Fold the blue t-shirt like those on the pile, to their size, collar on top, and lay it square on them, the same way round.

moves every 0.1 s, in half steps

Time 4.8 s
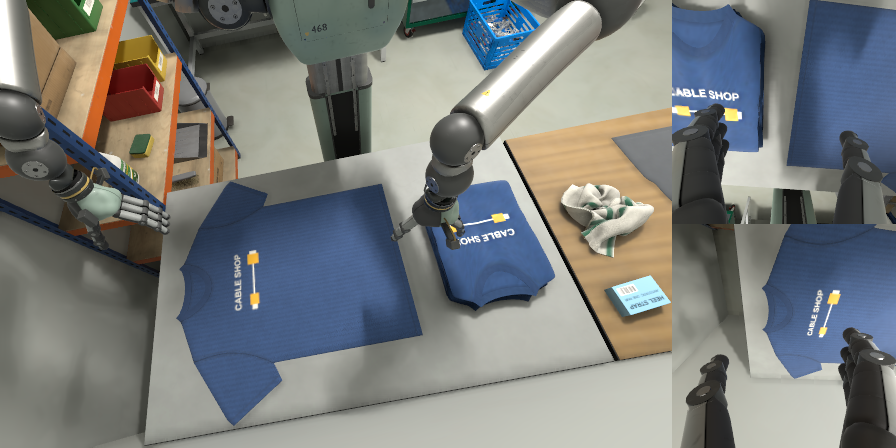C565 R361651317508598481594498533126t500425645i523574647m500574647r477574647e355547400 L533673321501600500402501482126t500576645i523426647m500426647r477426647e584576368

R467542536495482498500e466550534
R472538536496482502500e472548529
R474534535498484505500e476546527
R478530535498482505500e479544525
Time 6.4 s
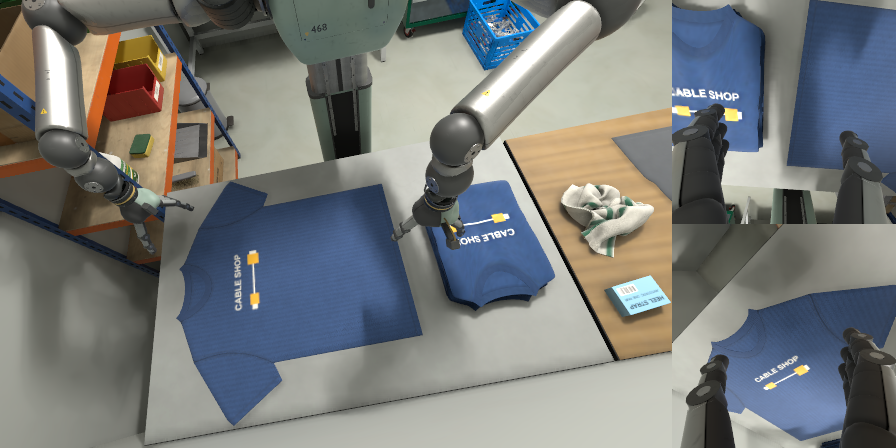C565 R358685337510599493538503592126t500425645i523574647m500574647r477574647e343583410 L533673321501600500402501482126t500576645i523426647m500426647r477426647e584576368

R522512499503466505500e504522473
R518508499503468505500e504518473
R517508498503468505500e506516474
R514504497501470506500e507514476
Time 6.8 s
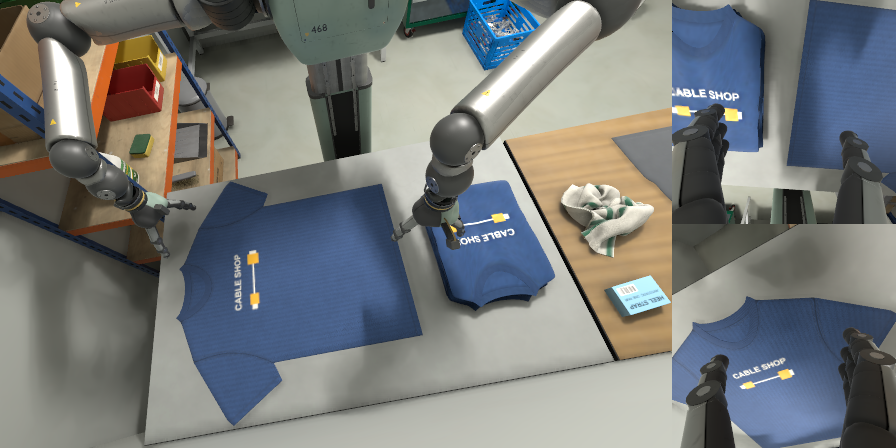C565 R362687336507600497517502599126t500425645i523574647m500574647r477574647e344587406 L533673321501600500402501482126t500576645i523426647m500426647r477426647e584576368

R513502495501472506500
R511498494501474506500
R509496495501478506500
R507496496500480504500
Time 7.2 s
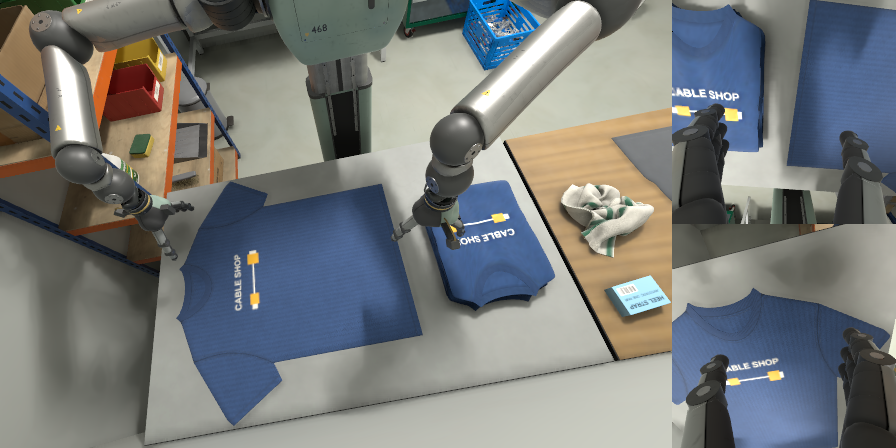C565 R364687334503600499495501600126t500425645i523574647m500574647r477574647e345589402 L533673321501600500402501482126t500576645i523426647m500426647r477426647e584577368

R505496497500484504500
R504496498502486504500e504502482
R504496498502488504500
R502496499499492503500
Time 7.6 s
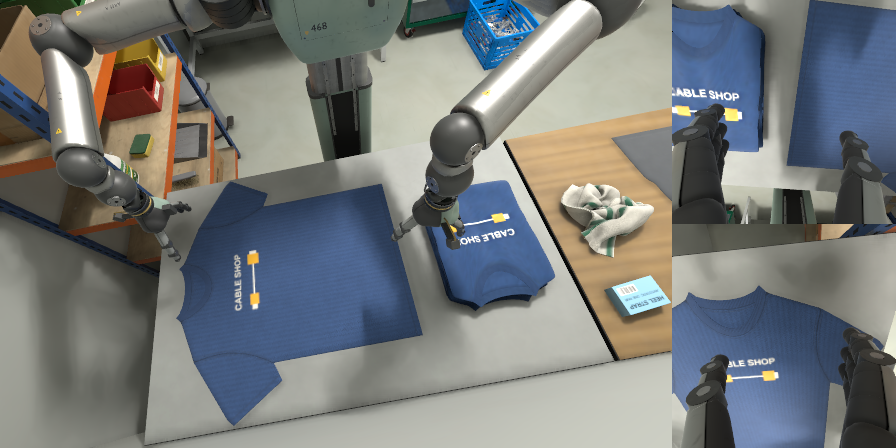C565 R364687333500600500484500599126t500425645i523574647m500574647r477574647e346589399 L533673321501600500402501482126t500576645i523426647m500426647r477426647e584576368

R503498501501496502500
hold
hold
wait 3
R503496505
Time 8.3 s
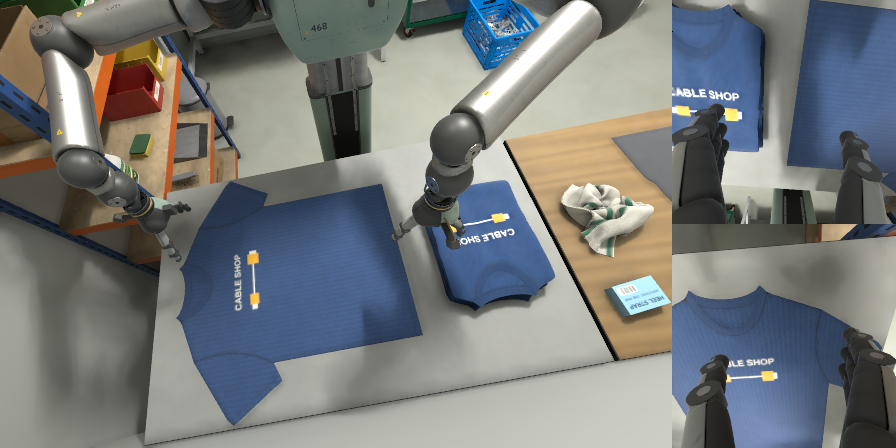C565 R364687333500600501483499599126t500425645i523574647m500574647r477574647e346589399 L533673321501600500402501482126t500576645i523426647m500426647r477426647e584576368

hold
hold
R502502504 L499506510500492500500t500499500i500501500m500501500r500501500
R500506504t500504500i500496500m500496500r500496500 L493512517500484500500t500496500i500504500m500504500r500504500e494500497
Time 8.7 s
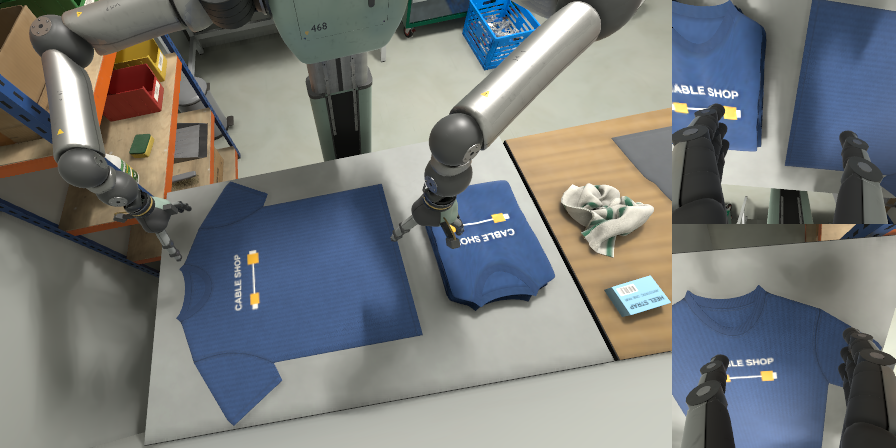C565 R364687334500600501483499599126t500425645i523574647m500574647r477574647e346589399 L533674322501600500403501477126t500575645i523427647m500427647r477427647e584577368

R499510503t500507500i500493500m500493500r500493500 L491518521500482500500t500492500i500508500m500508500r500508500e495492498
R499512503t500510500i500490500m500490500r500490500 L489518522498478501500t500490500i500510500m500510500r500510500e492492498
R500514504t500510500i500489500m500489500r500489500 L489522526500476500500t500489500i500511500m500511500r500511500e494498497
R500512504t500509500i500489500m500489500r500489500 L489522526500474500500t500491500i500511500m500511500r500511500e493508495
